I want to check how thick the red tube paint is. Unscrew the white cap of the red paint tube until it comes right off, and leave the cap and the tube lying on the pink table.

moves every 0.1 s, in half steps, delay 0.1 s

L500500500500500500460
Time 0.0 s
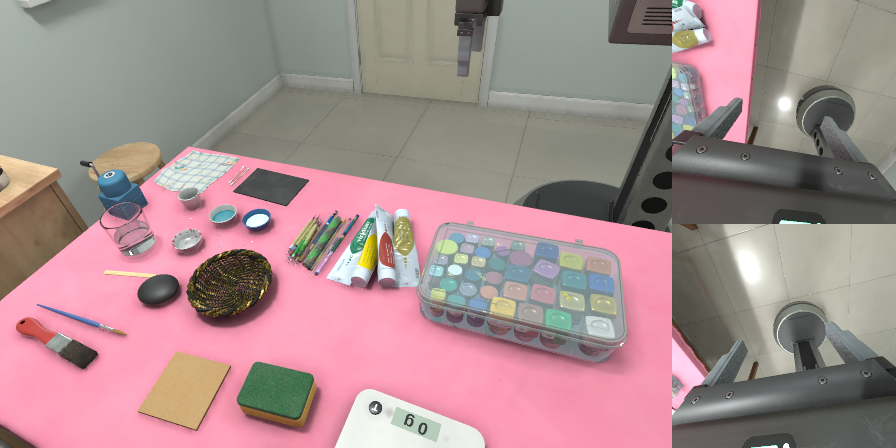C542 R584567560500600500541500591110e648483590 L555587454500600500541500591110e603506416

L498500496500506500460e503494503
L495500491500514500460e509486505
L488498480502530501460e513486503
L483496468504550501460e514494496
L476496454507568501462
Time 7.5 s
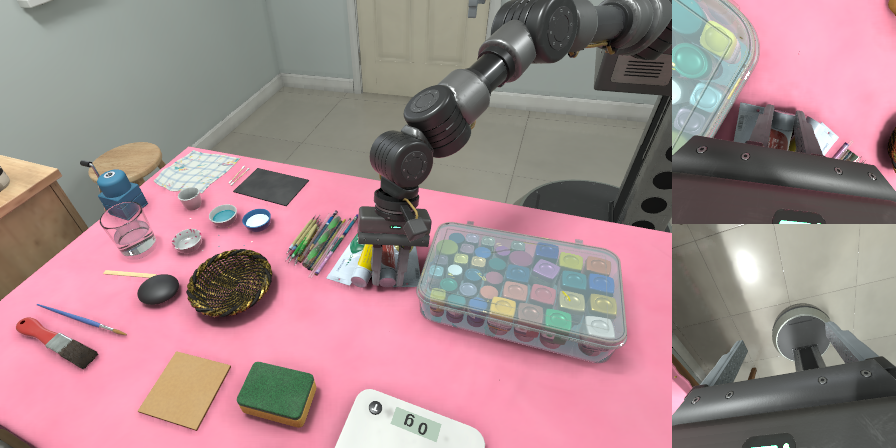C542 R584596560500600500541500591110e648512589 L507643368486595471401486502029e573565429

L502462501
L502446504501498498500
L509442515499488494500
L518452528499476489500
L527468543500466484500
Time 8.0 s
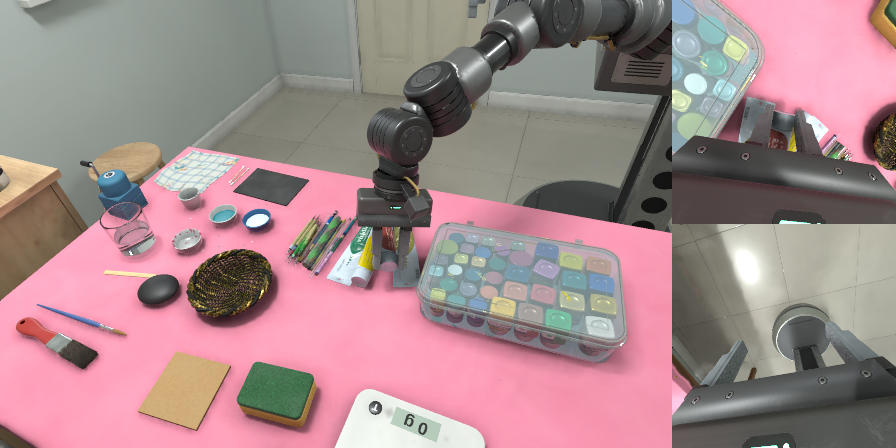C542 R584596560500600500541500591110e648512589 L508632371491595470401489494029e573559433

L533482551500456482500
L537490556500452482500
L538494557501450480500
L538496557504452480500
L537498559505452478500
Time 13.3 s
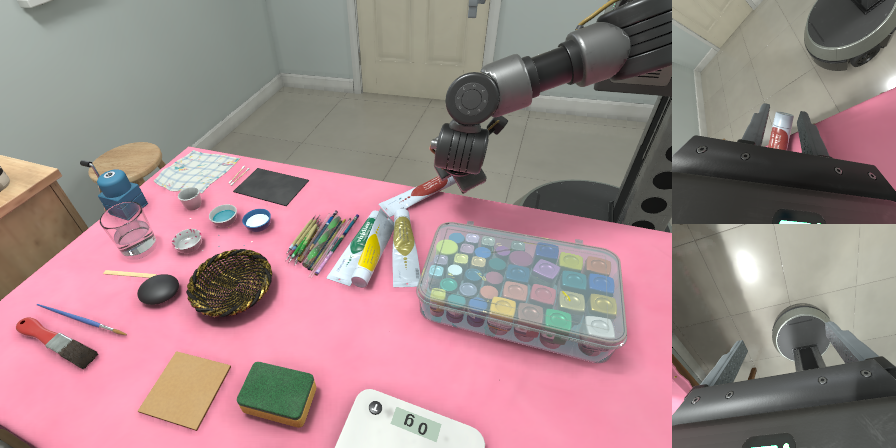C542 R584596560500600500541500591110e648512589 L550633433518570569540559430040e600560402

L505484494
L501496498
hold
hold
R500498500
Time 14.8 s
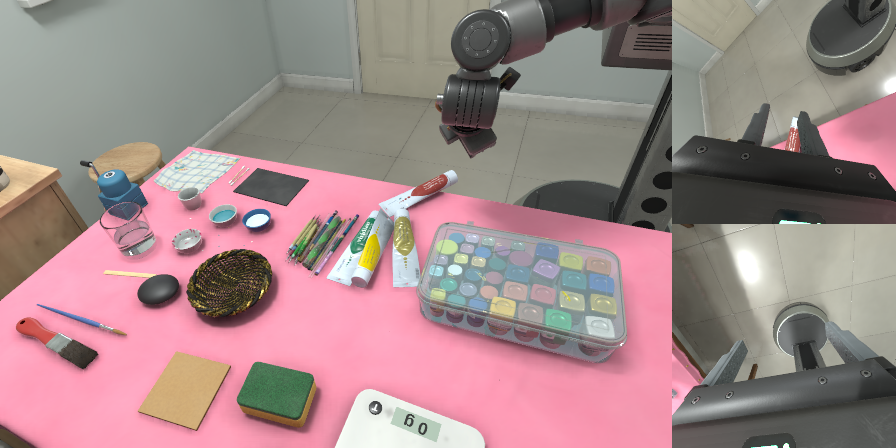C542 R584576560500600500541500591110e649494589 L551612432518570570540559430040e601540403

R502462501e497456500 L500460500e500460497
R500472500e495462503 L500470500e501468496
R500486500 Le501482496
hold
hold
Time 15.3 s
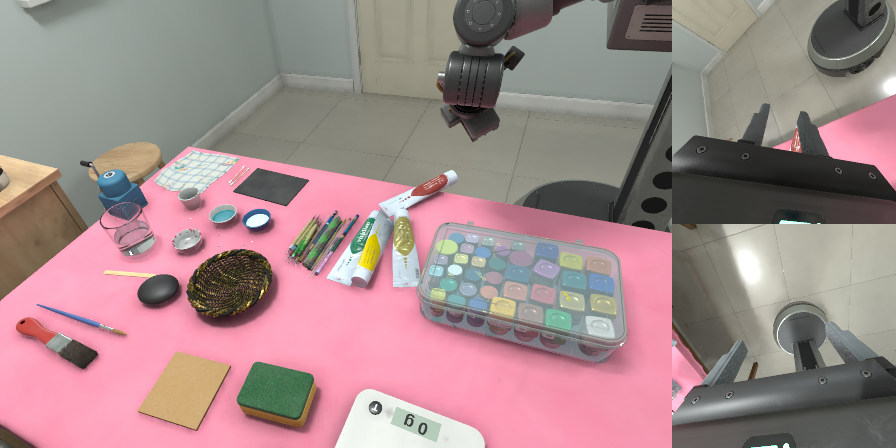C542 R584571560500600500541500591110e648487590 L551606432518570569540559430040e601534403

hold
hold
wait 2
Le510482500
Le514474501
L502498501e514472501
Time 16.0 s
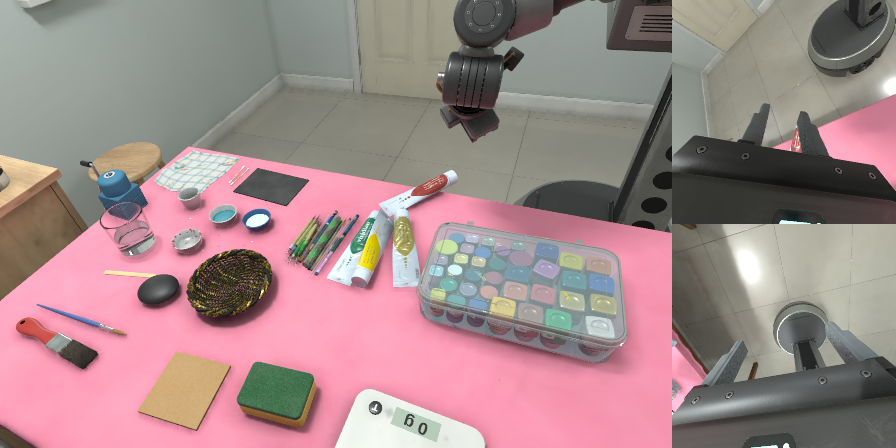C542 R584571560500600500541500591110e648487589 L551606432518570569540559430040e602532403

Le513472503
Le512472505
Le509478505
Le506482505
Le505482507
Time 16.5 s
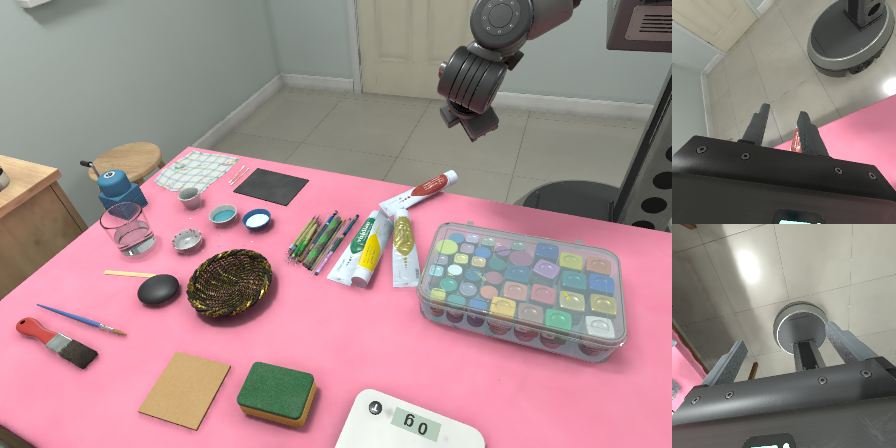C542 R584571560500600500541500591110e648487589 L551606432518570569540559430040e603526405

Le501482508
Le498484509
Le495488509
Le494492511
Le491494511
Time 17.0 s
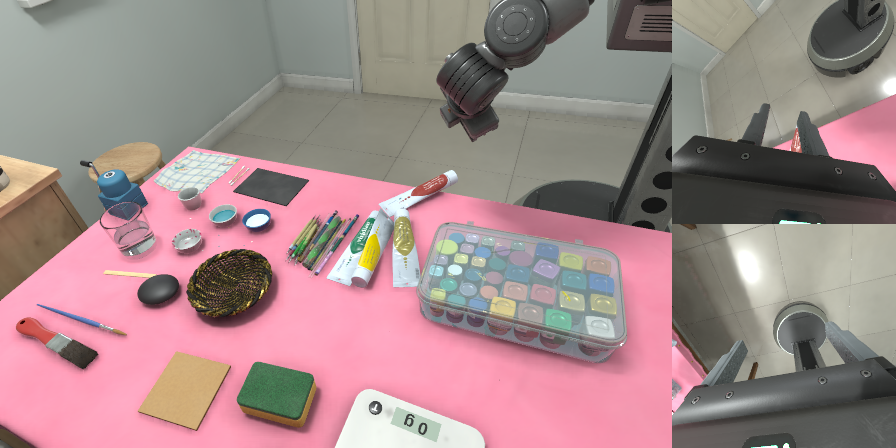C542 R584571560500600500541500591110e648487589 L551606432518570569540559430040e602522407

Le488496511
Le484500510
Le483504512
Le481506510
Le480510509
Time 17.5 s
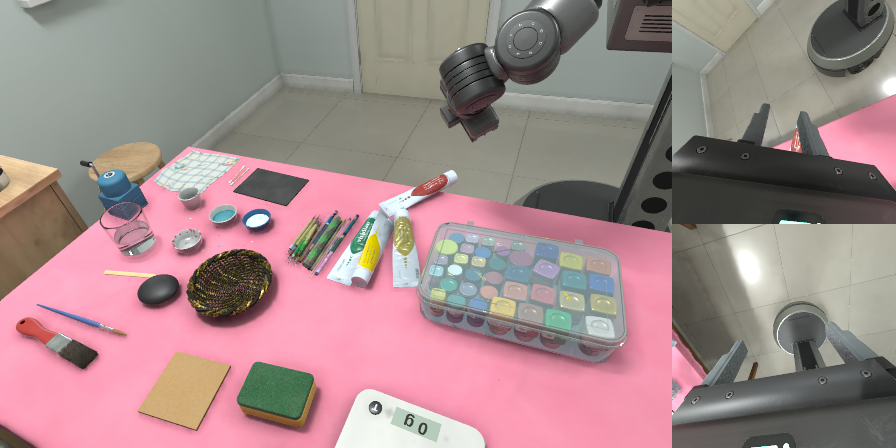C542 R584571560500600500541500591110e648487589 L551606432518570569540559430040e598522410

L499502504502496501500e481508510
L494508513500490503500
L486520527498480506500
L475536547494468511500
L466548557491458514500
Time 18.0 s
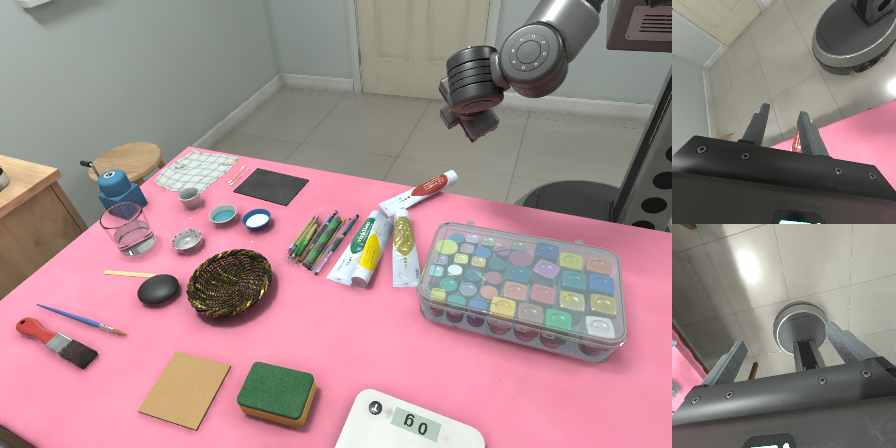C542 R584571560500600500541500591110e648487589 L549609436510571570545560434040e594520415

L460554565489450517500
L462552562491446521500e482476537
L468546554493446525500
L476538542493450531500
L481528533495452535500
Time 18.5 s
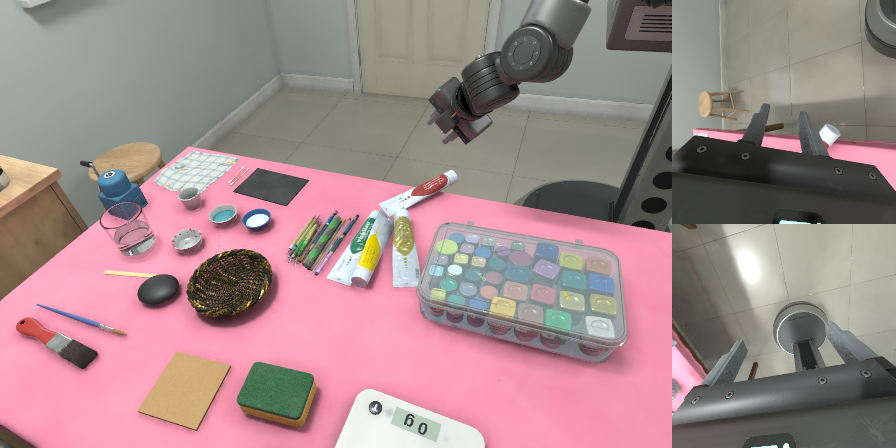C542 R584571561500600500541500591110e648487589 L540621451469573561559565452040e591515422

L486522527497452539500e504528473
L487520525497452539500
L491520521497454539500
L493518518498454537500
L501516508498454534500
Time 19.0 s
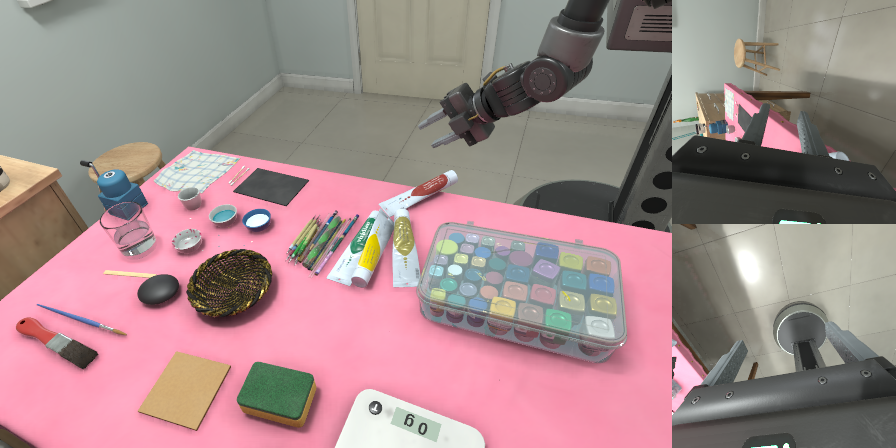C542 R584571561500600500541500591110e648487590 L536627457427558538551582472040e593531410

L511514496500458528500
L517512488501464524500
L521510481501466521500
L526510475501466521500e627740465
L531510469502466520500e641746502
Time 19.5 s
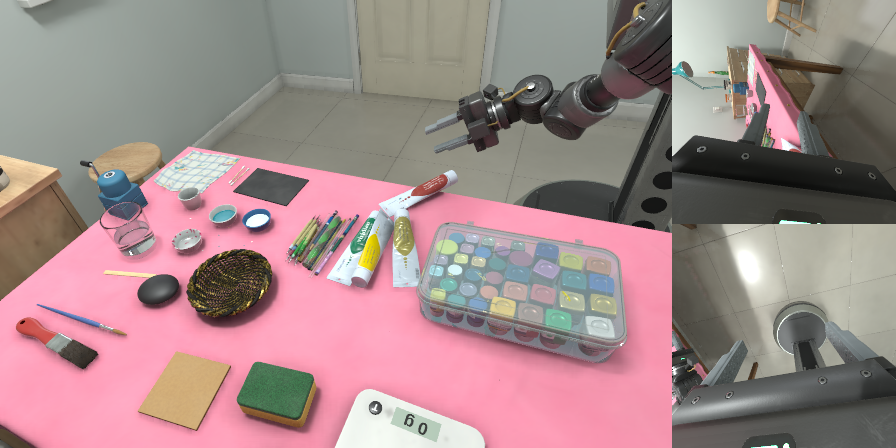C542 R584571560500600500541500591110e648487590 L540631455409540510538591487040e614579392

L536512462502464520500e646740542
L539510462502460523500e633724584
L542514462502458523500e629704614
L539518459501456524500e619670629
L534522455501456524500e605632633
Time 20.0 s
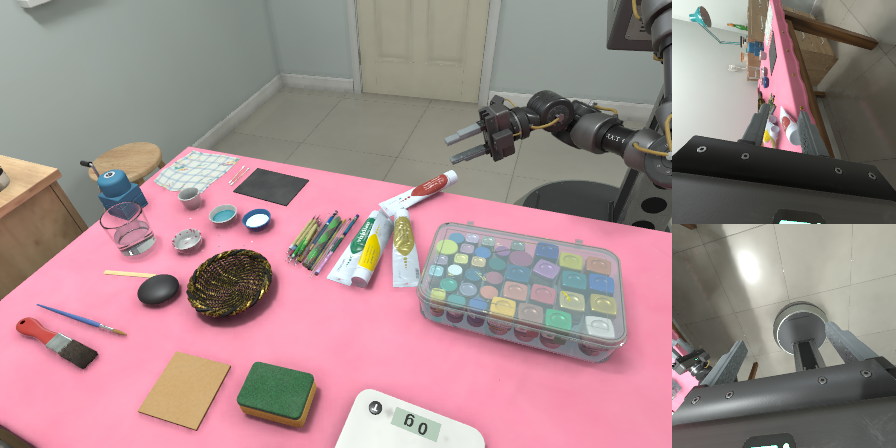C542 R584571560500600500541500591110e648487589 L549634447405525480525597500040e646631411

L519524461501462521500e575592616
L504526470500470516500e544562591
L492520481498482512500e519536559
L489516488499490507500e508522538
R500500500 L492510494e502510520
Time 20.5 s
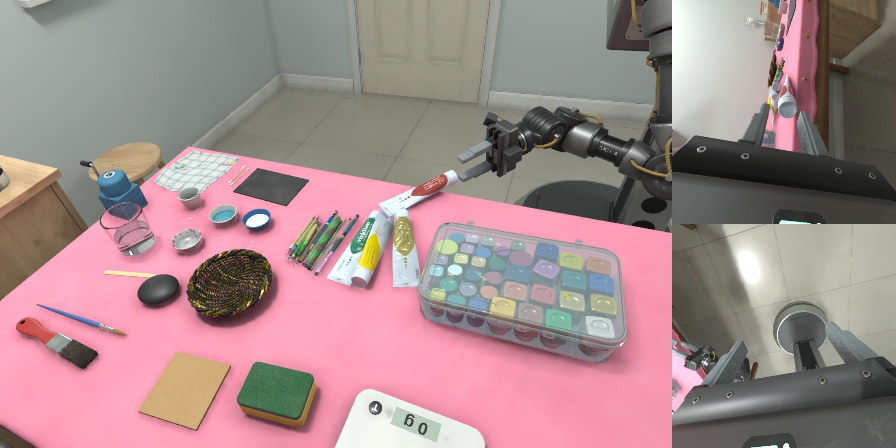C542 R584571561500600500541500591110e648487589 L551640439411512456511599505040e658645431

L497502497502498501500e501504508
L500500500e499500502
hold
hold
L493500496499500502500
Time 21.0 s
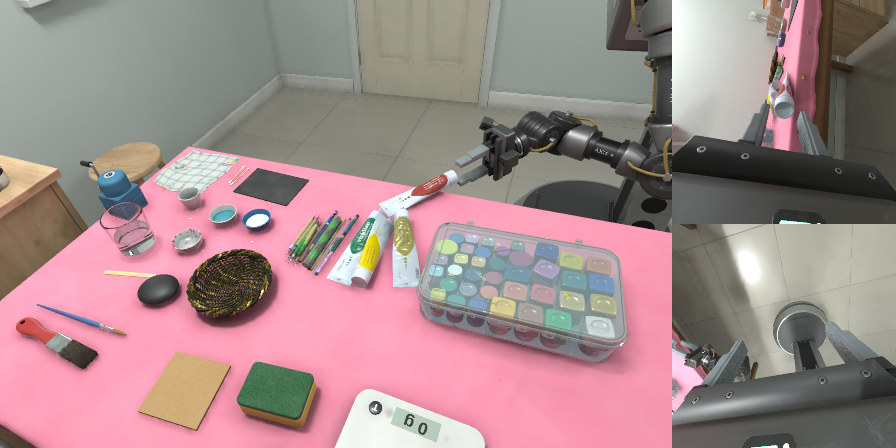C542 R584571560500600500541500591110e648487589 L551641438411511455510599506040e658646432

L484502492e497502503
L477502487e498504509
L476504488498500499500e495502503
L480502489
L485502493
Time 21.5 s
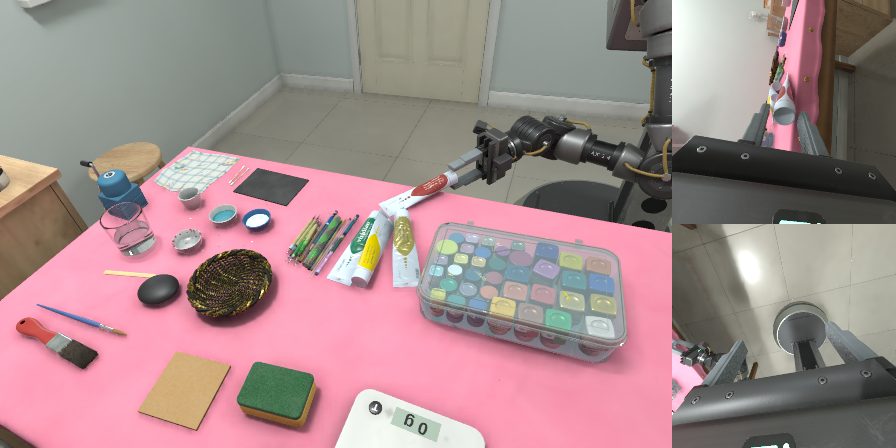C542 R584571561500600500541500591110e648487589 L546641436411510455510599504040e656646432

L493500496
hold
L500500500
L500500500500500500460
hold
hold
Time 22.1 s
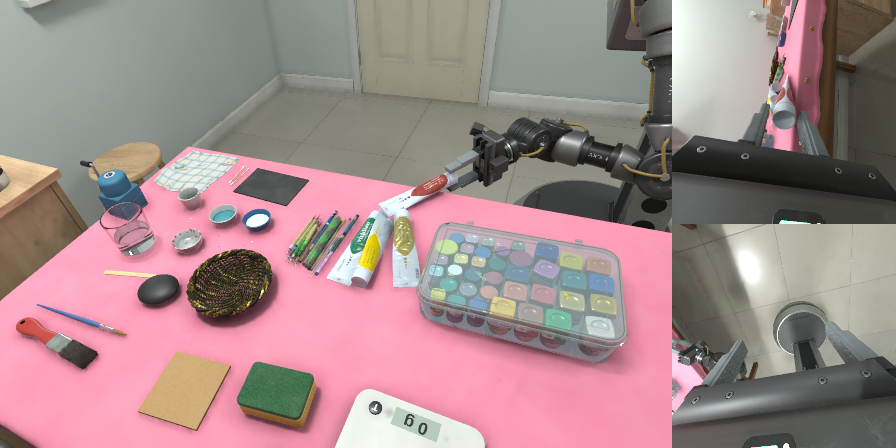C542 R584571560500600500541500591110e648487590 L545641435411511455510599504031e655646432

hold
hold
L500506500504500495500
L500512500508500491500
L500512500518498497500
L500512500532496505500
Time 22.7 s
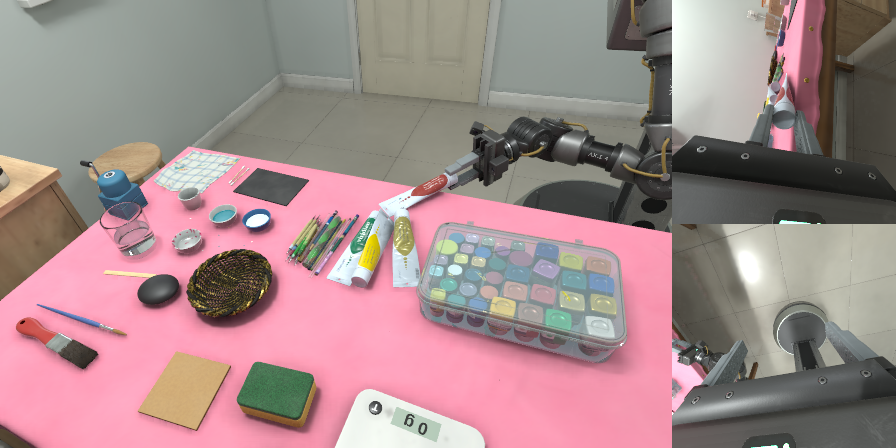C542 R585571561500600500541500591110e648487590 L545642435411512455510599507029e655646432

L499512502547494515500
L500510500561492524500
L500508500576488531500
L500508500587486535500
L499506502598486542500
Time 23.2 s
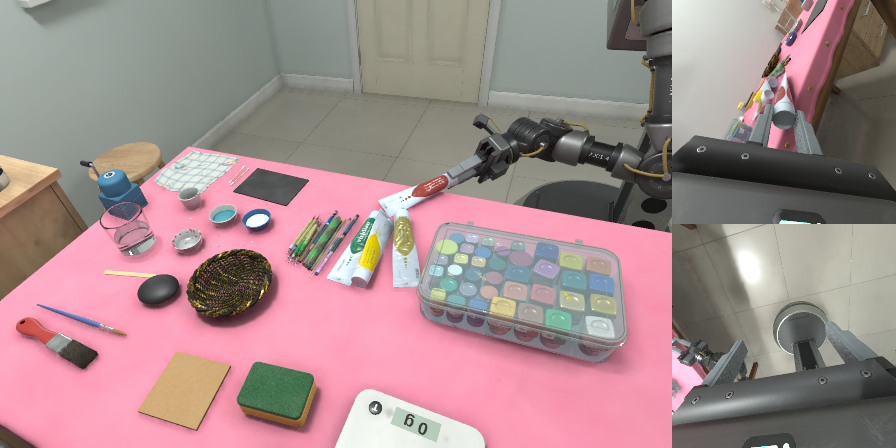C542 R585571561500600500541500591110e648487590 L545642435412512455486585550029e656647435

L499506502601486547500e504500501
L501504498602486550500
L501502498600484551500
L500502500603484551500
L500500500605484552500
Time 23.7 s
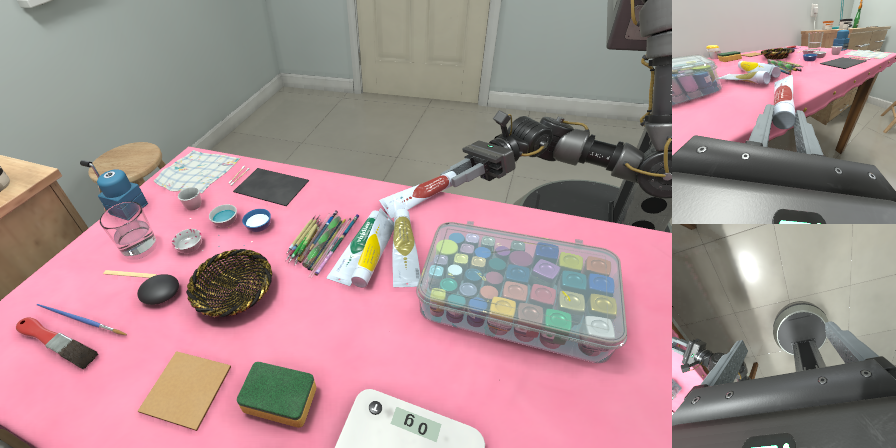C542 R584571560500600500541500591110e648487590 L545642435412513455456507589029e658648436

L501500498602486553500
L501498498599486553500e505504507
L501498498599486553500
L500496500602486553500
L500496500602486553500
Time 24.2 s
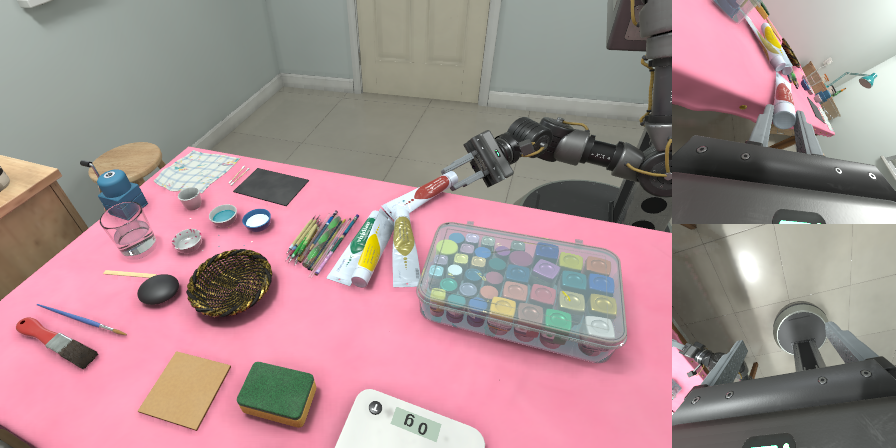C542 R584571560500600500541500591110e648487589 L545642435411512456464421550029e660649439

L502498501601486554500e505504512
L502498501601486554500
L503500500602488553500
L500502500603490551500
L500502500604490549500
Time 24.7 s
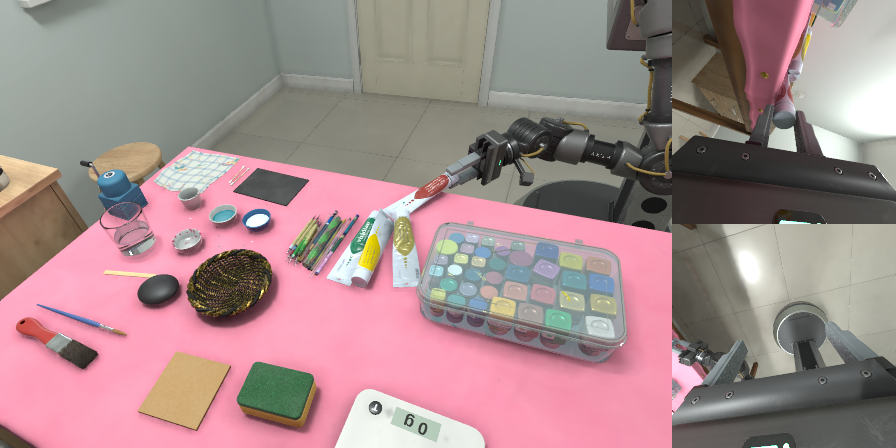C542 R584571560500600500541500591110e648487589 L545641435411509455508406467029e662650442

L499504502603490548500
L500504503600490546500e504504508
L500504503585492539500
L500502500564494529500
L500502500539498516500
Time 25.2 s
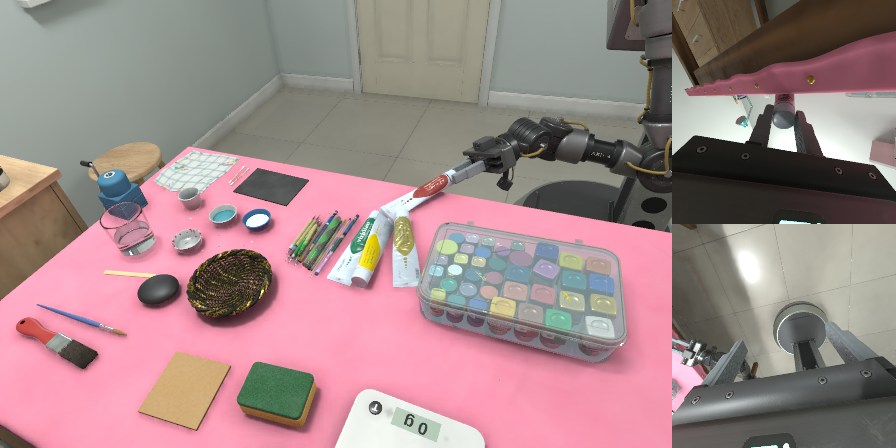C542 R584571560500600500541500591110e648487590 L545641435411510455540468414029e662651445

hold
hold
hold
L499500502500500497510
L499500502501500498509
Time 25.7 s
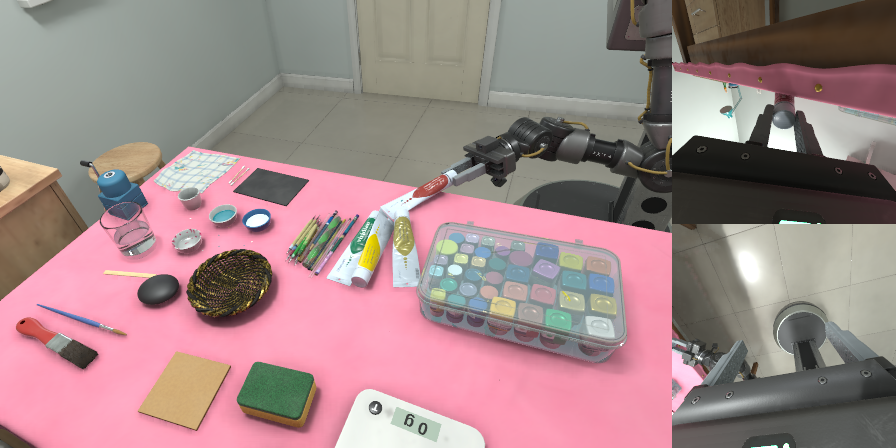C542 R584571560500600500541500591110e648487590 L545641435411510455543479412029e662651445

hold
hold
hold
hold
L500500500487502494500
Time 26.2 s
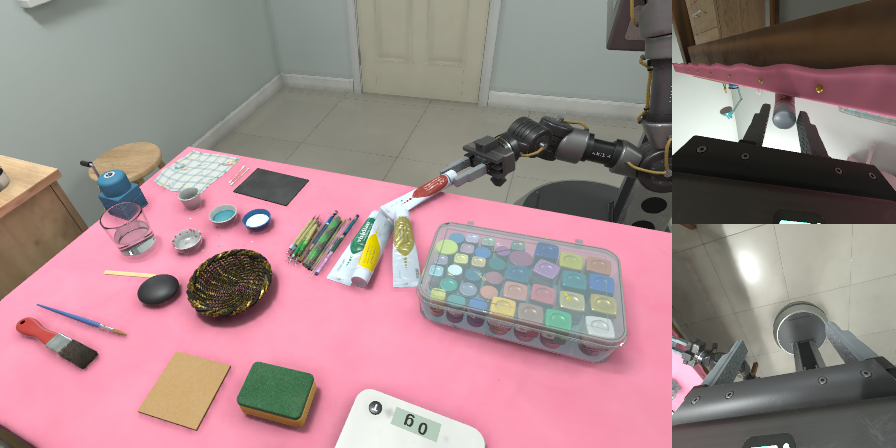C542 R584571560500600500541500591110e648487590 L545641435411511455542480412038e662651445

L500500500469504485500
L500500500443508471500
L500500500418510458500
L500500500401512450500
L500498500397512446500e491496485
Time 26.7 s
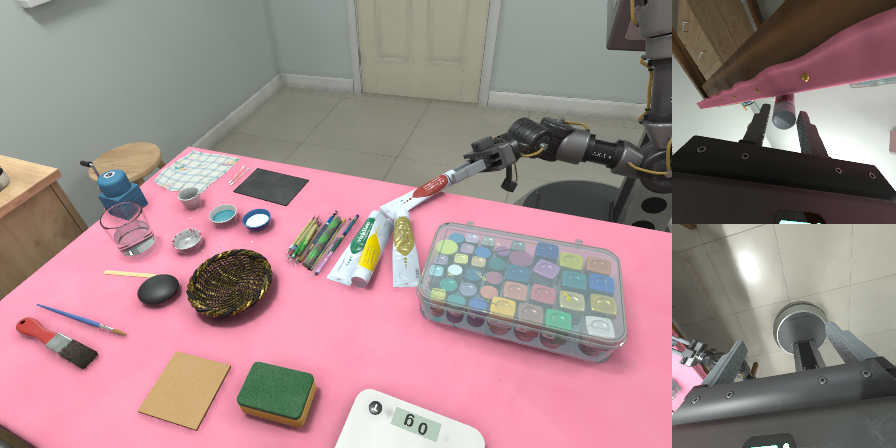C542 R584571560500600500541500591110e648487589 L545642435411510455524428435038e662651443

L502498501395512448500
L502500501395512448500
L500500500395512448500e493494486
L500500500394512446500
L500500500397512446500
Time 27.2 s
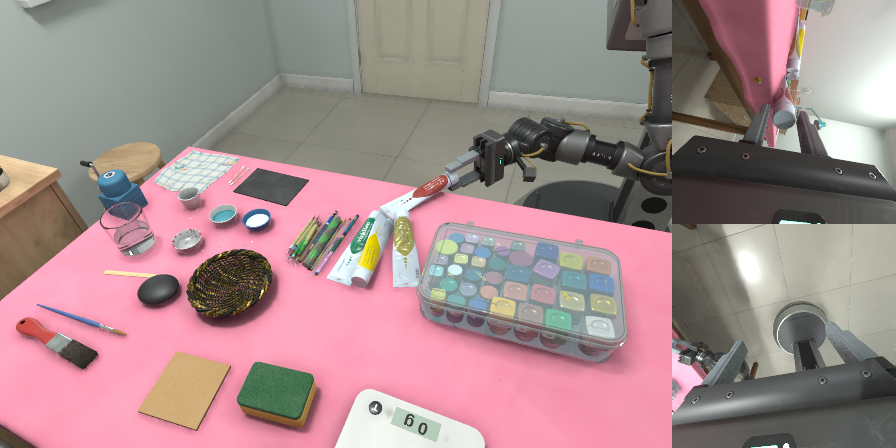C542 R584571560500600500541500591110e648487589 L545641435411510456480404518038e661649440

L500500500397510446500e492496488
L500498500395512448500
L500500500394512446500
L500500500406510451500
L500500500425508462500
